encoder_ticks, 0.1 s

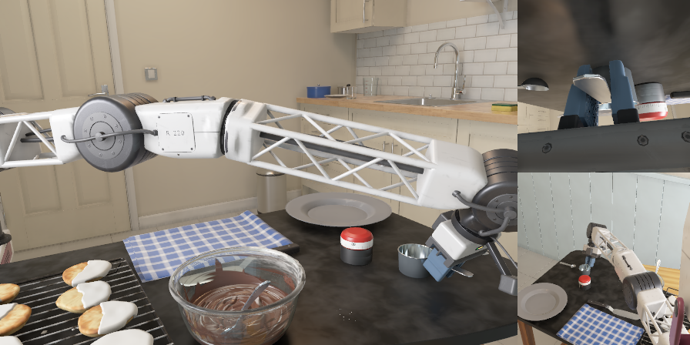R joints -49 75 3 25 21 99 45, 769 966 32, -50 -3 -87, 7 -100 0, 15. Camera 1225 411 374, -88 41 -24, 43 90 -3
1490,2897,2079,2330,2289,3178,2555,15

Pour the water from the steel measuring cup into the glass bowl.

1490,2897,2079,2330,2289,3178,2555,0
